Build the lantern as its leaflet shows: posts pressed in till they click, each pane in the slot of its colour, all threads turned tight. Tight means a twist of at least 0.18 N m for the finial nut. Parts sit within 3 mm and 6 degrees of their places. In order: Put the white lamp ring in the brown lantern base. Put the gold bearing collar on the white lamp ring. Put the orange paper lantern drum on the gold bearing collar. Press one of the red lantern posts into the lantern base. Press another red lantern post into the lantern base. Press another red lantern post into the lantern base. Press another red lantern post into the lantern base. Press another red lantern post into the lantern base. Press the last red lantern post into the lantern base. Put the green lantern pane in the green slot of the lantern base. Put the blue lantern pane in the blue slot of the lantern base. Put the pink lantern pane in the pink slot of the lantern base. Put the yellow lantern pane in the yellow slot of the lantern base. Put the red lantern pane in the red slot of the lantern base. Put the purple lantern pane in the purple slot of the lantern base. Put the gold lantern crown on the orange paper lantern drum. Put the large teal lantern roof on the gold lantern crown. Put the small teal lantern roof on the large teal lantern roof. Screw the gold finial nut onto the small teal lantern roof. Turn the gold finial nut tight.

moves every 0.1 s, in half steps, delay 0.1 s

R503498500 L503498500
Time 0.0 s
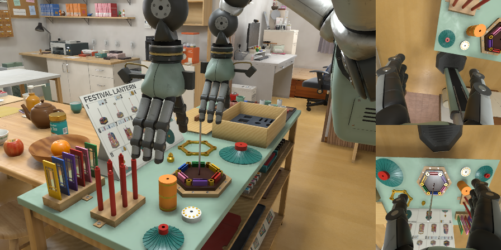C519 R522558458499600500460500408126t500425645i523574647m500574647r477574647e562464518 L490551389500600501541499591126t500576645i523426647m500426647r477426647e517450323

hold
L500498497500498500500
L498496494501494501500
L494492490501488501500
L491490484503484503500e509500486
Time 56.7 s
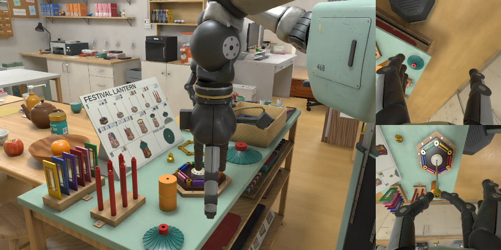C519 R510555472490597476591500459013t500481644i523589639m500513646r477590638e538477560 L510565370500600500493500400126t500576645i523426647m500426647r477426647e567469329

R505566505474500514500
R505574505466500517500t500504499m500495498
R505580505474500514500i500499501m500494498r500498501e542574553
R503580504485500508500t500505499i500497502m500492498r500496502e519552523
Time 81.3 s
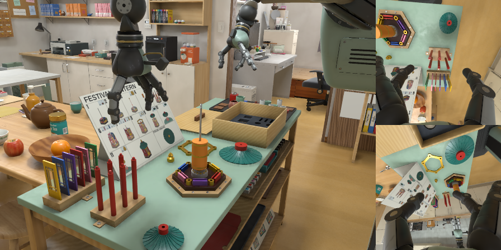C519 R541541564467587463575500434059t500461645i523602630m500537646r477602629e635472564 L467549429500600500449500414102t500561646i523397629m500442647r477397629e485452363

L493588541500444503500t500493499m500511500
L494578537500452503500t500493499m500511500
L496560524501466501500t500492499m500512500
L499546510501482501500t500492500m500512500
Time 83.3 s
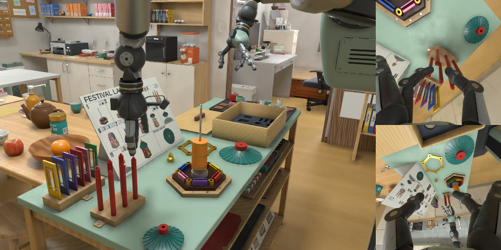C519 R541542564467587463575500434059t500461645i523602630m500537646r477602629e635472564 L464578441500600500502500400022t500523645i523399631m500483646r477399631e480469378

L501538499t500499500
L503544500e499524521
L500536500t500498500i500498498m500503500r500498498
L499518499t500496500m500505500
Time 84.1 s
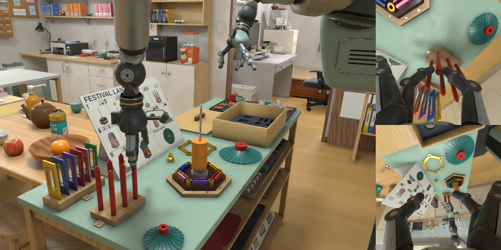C519 R541541564467587463575500434059t500461645i523602630m500537646r477602629e635472564 L464588441500600499502499400016t500518645i523399631m500485647r477399631e479475381

Lt500496500m500505500
Lt500493497i500499499m500513494r500499499
Lt500483491i500501501m500528484r500501501
Lt500474485i500504504m500539472r500504504
L500498497t500474485i500507505r500507505
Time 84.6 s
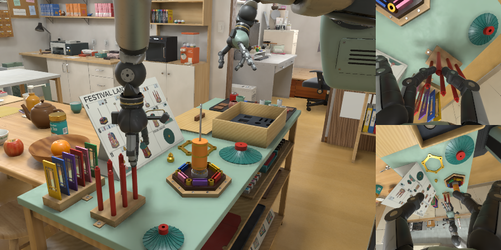C519 R541542564467587463575500434059t500461645i523602630m500537646r477602629e635472564 L464588441500600500502500400008t500515644i523401632m500489646r477401632e479475381

L500494497t500474486i500507505m500538474r500507505
L500486497i500507505r500507505
L501476496i500507504r500507504
L504466501i500507504r500507504
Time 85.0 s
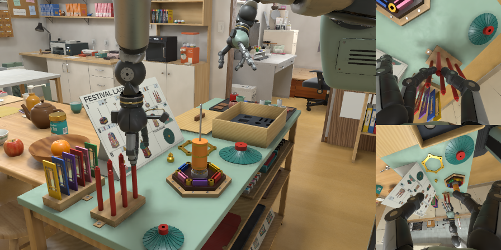C519 R541542564467587463575500434059t500461645i523602630m500537646r477602629e635472564 L464587441500600500502500400007t500514644i523407637m500490646r477407637e479474380

L510456510i500506504r500506504
L523454525500502500500i500507504r500507504
L543464548500506500500
L558476569500508500500i500502501r500502501e510488561
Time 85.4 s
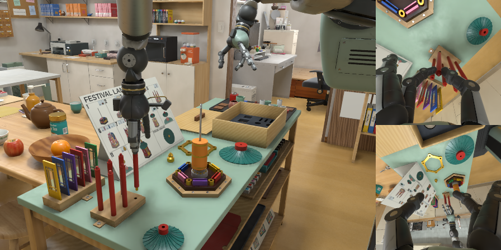C519 R541541564467587463575500434059t500461645i523602630m500537646r477602629e635472564 L466578444500600500501500400007t500514644i523416643m500490646r477416643e480470381

L567482583501508499500i500501500r500501500e514494576
L572484592503508500500e519498581
L579488593503508500500e524504586
L582490593503508500500i500503501r500503501e531504590
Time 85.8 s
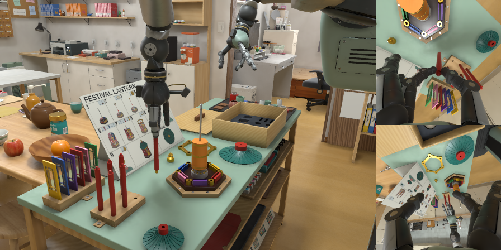C519 R541542564467587463575500434059t500461645i523602630m500537646r477602629e635472564 L478574460500600500496500400007t500514644i523419644m500490646r477419644e482468395

L584492592504508499500e537506590
L584494586506508500500e540510585
L585496579506508500500e541512578
L582498562504506499500e537510562
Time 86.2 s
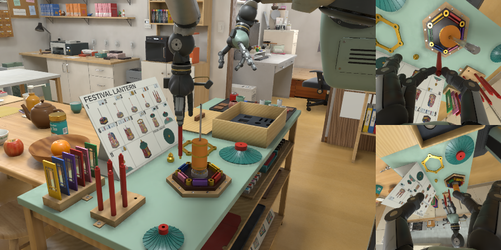C519 R541541564467587463575500434059t500461645i523602630m500537646r477602629e635472564 L495573481501600502489502401007t500514644i523422645m500490646r477422645e490469414

L576496537504504499500
L568498508
L552504481503502500500
L531510469503502500500
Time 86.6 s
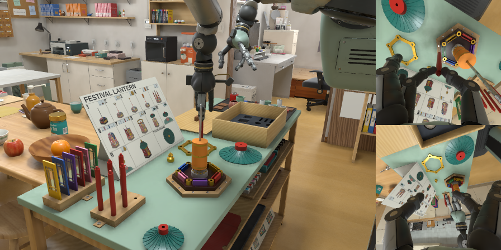C519 R541542564467587463575500434059t500461645i523602630m500537646r477602629e635472564 L513572493501600504485505401007t500514644i523422645m500490646r477422645e495470424

L515518476
L506520486
L503516494
L503508497
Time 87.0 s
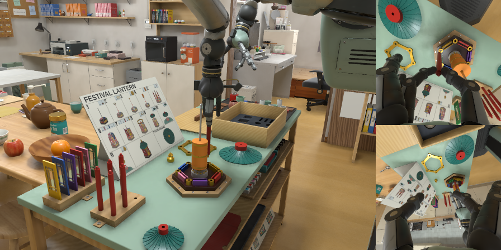C519 R541541564467587463575500434059t500461645i523602630m500537646r477602629e635472564 L519575489501600506485506401007t500514644i523422645m500490646r477422645e494472422

hold
hold
hold
hold
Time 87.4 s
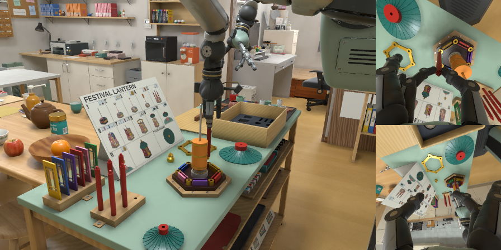C519 R541542564467587463575500434059t500461645i523602630m500537646r477602629e635472564 L519577489501600506485506401007t500514644i523422645m500490646r477422645e494473422

L500506497496502501500
L503514497493502501500
L504512499
L500506497
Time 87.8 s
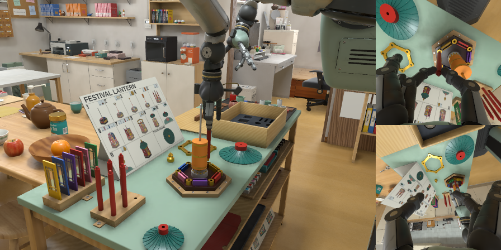C519 R541541564467587463575500434059t500461645i523602630m500537646r477602629e635472564 L519579488501600503484503401007t500514644i523422645m500490646r477422645e495474424

L499508496
L500510494
L501506496
L501502499
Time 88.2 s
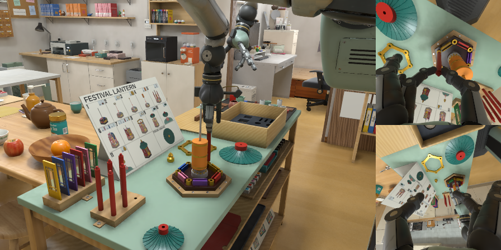C519 R541541564467587463575500434059t500461645i523602630m500537646r477602629e635472564 L519581488501600502484502401007t500514644i523422645m500490646r477422645e495476425

hold
hold
L501506496
L501514496
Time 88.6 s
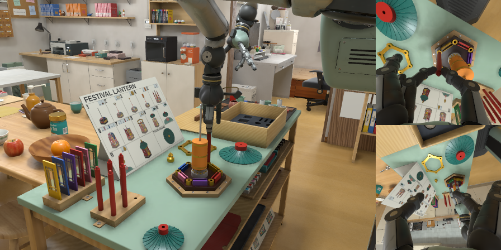C519 R541542564467587463575500434059t500461645i523602630m500537646r477602629e635472564 L519582489501600502484502401007t500514644i523422645m500490646r477422645e495476425

L501516496
L501516496
L501518496
L499514496e504504507
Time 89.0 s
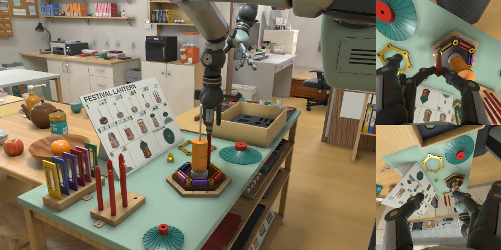C519 R541541564467587463575500434059t500461645i523602630m500537646r477602629e635472564 L519583489501600503484503401007t500513643i523422645m500489646r477422645e495477425

L499508496
L499502496
L499496496
L499490496
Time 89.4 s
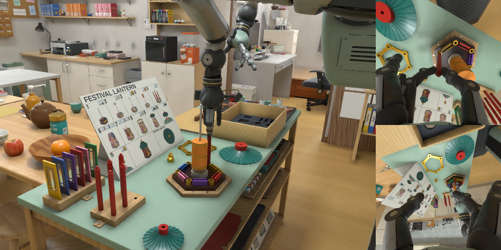C519 R541542564467587463575500434059t500461645i523602630m500537646r477602629e635471564 L519583489501600503484503401006t500514643i523422645m500490645r477422645e495477426

hold
hold
hold
hold
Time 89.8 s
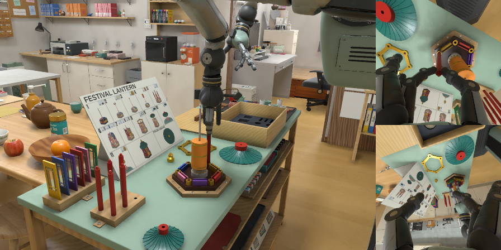C519 R541542564467587463575500434059t500461645i523602630m500537646r477602629e635471564 L519583488501600502484503401007t500514644i523422645m500490645r477422645e495476425

L501496499t500480490m500530482
L501498499t500493497m500511495
Lt500501500m500500501
L500498497m500499500
hold
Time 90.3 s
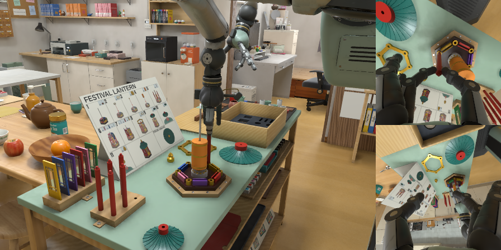C519 R541541564467587463575500434059t500461645i523602630m500537646r477602629e635471564 L519583488501600503484503401009t500516644i523422645m500489646r477422645e495476425

Lt500500499m500500499
Lt500502499m500498499
Lt500504499m500497499
Lt500504500
Lt500502500i500495498m500497500r500495498
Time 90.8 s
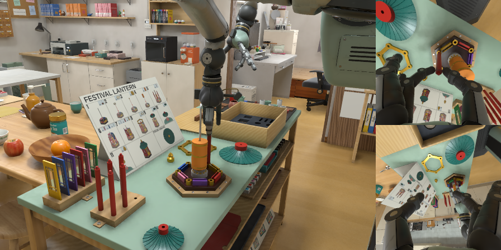C519 R541541564467587463575500434059t500461645i523602630m500537646r477602629e635471564 L519583488501600502484503401016t500519643i523422645m500485645r477422645e495476425

L501494496t500501501i500487493m500497501r500487493
L501490496i500486492m500497501r500486492
L501480499i500487492r500487492
L501470499t500501501i500488491m500498501r500488491
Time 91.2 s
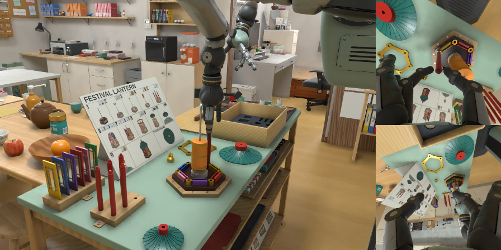C519 R541542564467587463575500434059t500461645i523602630m500537646r477602629e635471564 L519582488500600502484503401020t500520644i523412640m500483646r477412640e495476425

L500460503i500490492r500490492
L499458510500498500500i500492494m500499500r500492494
L486470523500494500500
L469490528497494500500
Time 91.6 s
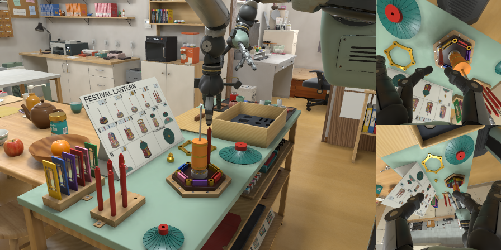C519 R541541564467587463575500434059t500461645i523602630m500537646r477602629e635471564 L518573490501600503485503401023t500521645i523398630m500481647r477398630e495471425

L442498510497496500500
L419500482e486494480
L405500454500496500500
L399500434500496500500
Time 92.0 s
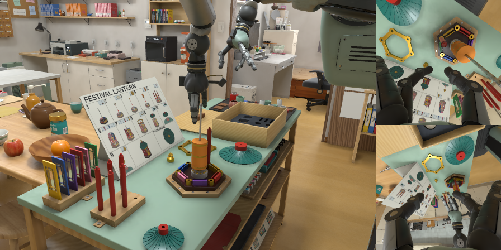C519 R541542565467587463575500434059t500461645i523602630m500537646r477602629e635471564 L504573491500600501488501401023t500521645i523397629m500481646r477397629e495471424

L402500420499496501500
L402500414499494501500e467490434
L401500413499492501500
L404500413499492501500
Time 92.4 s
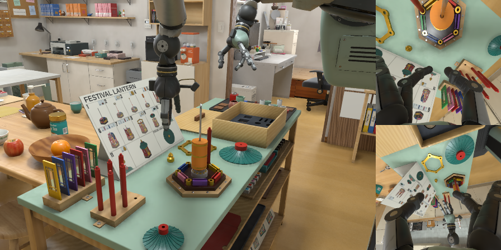C519 R541541564467587463575500434059t500461645i523602630m500537646r477602629e635471564 L482574473500600500492500400023t500521645i523397629m500481646r477397629e487469408

L405500411499494501500
L411500414499494499500
L423504424499492499500e489500455
L436508437e493502467
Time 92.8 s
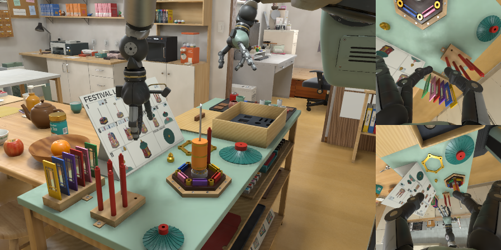C519 R541541564467587463575500434059t500461645i523602630m500537646r477602629e635472564 L462574455500600500497500400023t500521645i523397629m500481646r477397629e482468392

L459516456499496501500e496508484
L479522476
L491518489
L497512494
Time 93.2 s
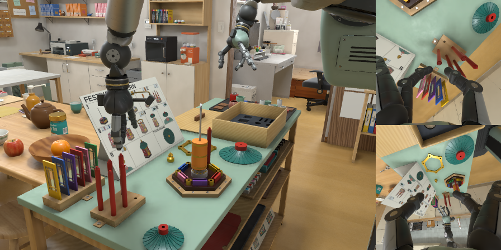C519 R541541564467587463575500434059t500461645i523602630m500537646r477602629e635471564 L454578447500600499500499400023t500521645i523397629m500481646r477397629e480469387

L500504497501500501500
hold
hold
L503498497
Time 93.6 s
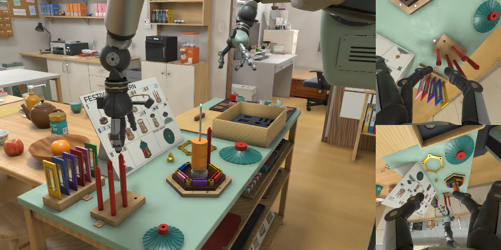C519 R541541564467587463575500434059t500461645i523602630m500537646r477602629e635471564 L454579447500600499500499400023t500521645i523397629m500481646r477397629e480471387

L503502497
L501516499
L501534496
L501542496
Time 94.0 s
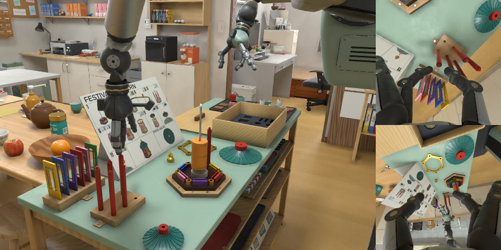C519 R541541564467587463575500434059t500461645i523602630m500537646r477602629e635471564 L454581447500600499500499400023t500521645i523397629m500481646r477397629e480471387

L501540496t500498500m500501500
L503524497t500495500m500505500
hold
Lt500495500m500505500
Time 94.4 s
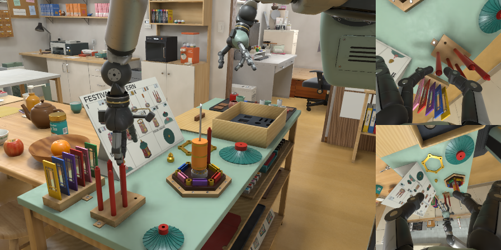C519 R541542564467587463575500434059t500461645i523602630m500537646r477602629e635471564 L454589447500600499500499400018t500519645i523397629m500483646r477397629e480477389

Lt500495500m500505500
Lt500495500m500505500
Lt500499500m500501500
Lt500490495i500502501m500516492r500502501
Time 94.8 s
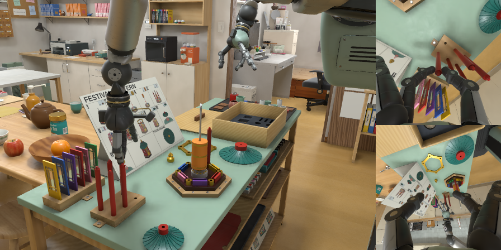C519 R541541564467587463575500434059t500461645i523602630m500537646r477602629e635471564 L454588447500600499500499400011t500515645i523397629m500486647r477397629e480477389

Lt500480489i500504504m500531482r500504504
Lt500473484i500506505m500540473r500506505
Lt500474485i500506505m500538474r500506505
L501494496i500506505m500539474r500506505
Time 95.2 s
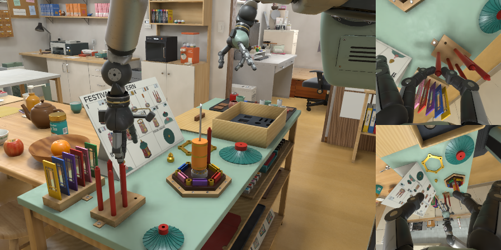C519 R541542564467587463575500434059t500461645i523602630m500537646r477602629e635471564 L454589447500600499500499400007t500513644i523402633m500488646r477402633e480477389

L501490496i500506505r500506505
L500480497i500507505r500507505
L501468499
L510456504500498500500
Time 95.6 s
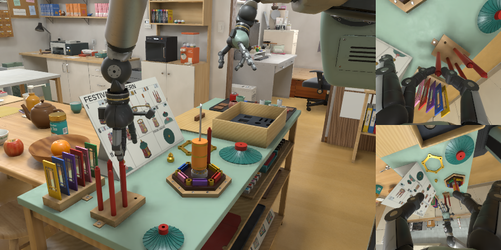C519 R541542564467587463575500434059t500461645i523602630m500537646r477602629e635471564 L454587447500600500500500400007t500513644i523408638m500488646r477408638e480476388

L523452514t500475486i500503502r500503502
L544464535500496500500
L564478552501492499500
L582488565503490500500
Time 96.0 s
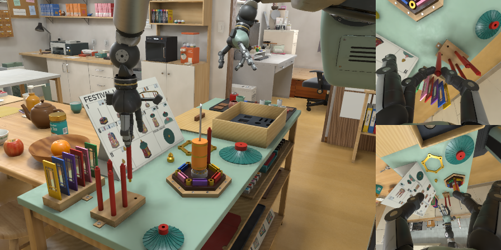C519 R541541564467587463575500434059t500461645i523602630m500537646r477602629e635471564 L461577453500600500503500400007t500513644i523413641m500488646r477413641e480471389

L591488573504490501500
L598484580506490500500
L598484578506490500500e521504566
L598488575506490500500e527502572
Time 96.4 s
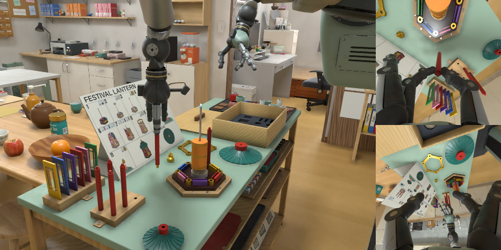C519 R541542564467587463575500434059t500461645i523602630m500537646r477602629e635471564 L480574470500600503510503401007t500513644i523413641m500488646r477413641e482472398

L592490569504490499500e528504568
L579496559503492500500
L564504547503496500500
L540514525501498499500
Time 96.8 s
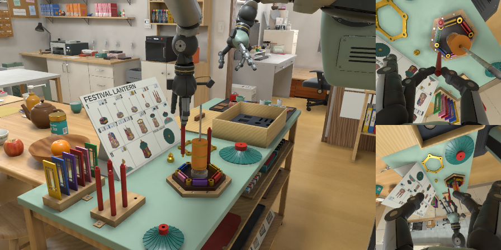C519 R541542564467587463575500434059t500461645i523602630m500537646r477602629e635472564 L497573484499600505516505401007t500513644i523413641m500488646r477413641e488473413

L518522510
L507520501
L501510499501500501500
hold
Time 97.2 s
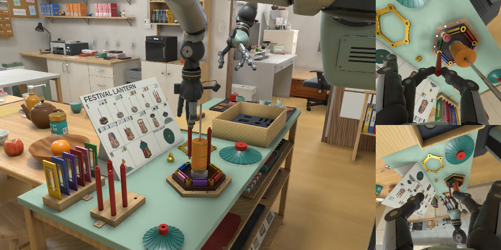C519 R541541564467587463575500434059t500461645i523602630m500537646r477602629e635472564 L503578488500600505518505402007t500513644i523413641m500488646r477413641e490476418

hold
hold
hold
L499506496499498501500
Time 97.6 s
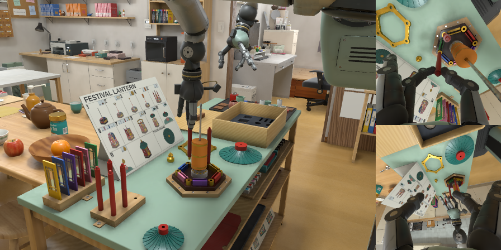C519 R541541564467587463575500434059t500461645i523602630m500537646r477602629e635472564 L503578488499600505517505402007t500513644i523413641m500488646r477413641e490477418

L497514497
L497512497
L500506497
L500506497
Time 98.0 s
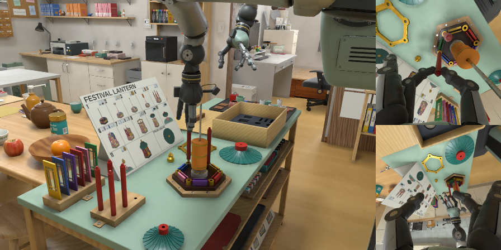C519 R541542564467587463575500434059t500461645i523602630m500537646r477602629e635472564 L502580488499600504518504402007t500513644i523413641m500488646r477413641e491478419

L500510497
L500508497
hold
L503498497
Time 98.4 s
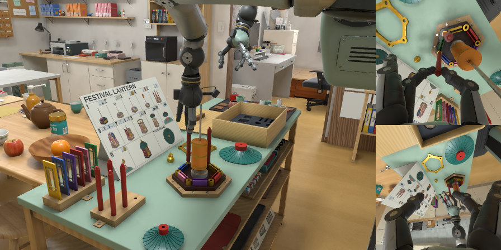C519 R541541564467587463575500434059t500461645i523602630m500537646r477602629e635472564 L502582488499600504518504402007t500513644i523413641m500488646r477413641e491479419

hold
hold
hold
L500506497
L500514497
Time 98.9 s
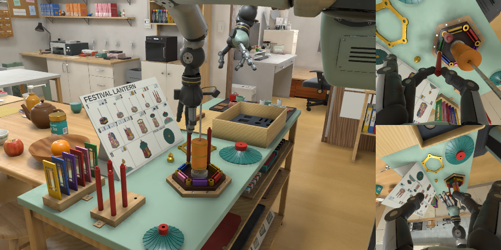C519 R541541564467587463575500434059t500461645i523602630m500537646r477602629e635472564 L502582488499600504518505402007t500513644i523413641m500488646r477413641e491479419

L501516496
L501516496
L501516496
hold
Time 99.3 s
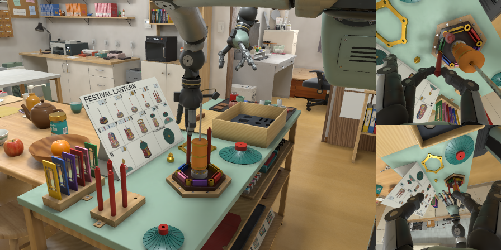C519 R541541564467587463575500434059t500461645i523602630m500537646r477602629e635472564 L502584488498600505518505402007t500512643i523413641m500488645r477413641e491481419

L501508496
L501502496t500476488
L501496496
L501492496
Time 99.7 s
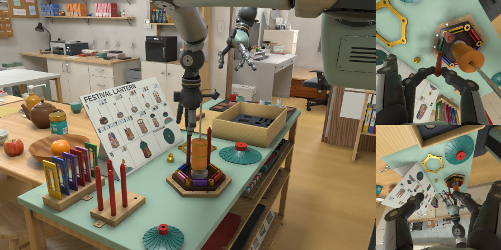C519 R541542564467587463575500434059t500461645i523602630m500537646r477602629e635472564 L502584488499600505518505402007t500512643i523413641m500488646r477413641e491481419

L501492496
hold
L503492497
hold
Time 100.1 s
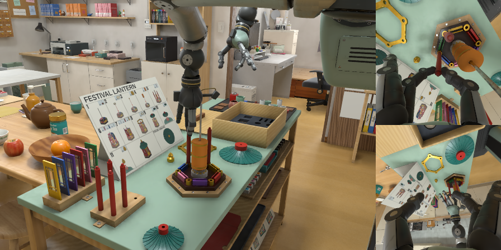C519 R541541564467587463575500434059t500461645i523602630m500537646r477602629e635472564 L502584488499600504518504402007t500513644i523413641m500488646r477413641e491481419

hold
L500498497500502500500t500480490m500531482
Lt500493497m500511495e504492507
L501498499t500501500m500500501
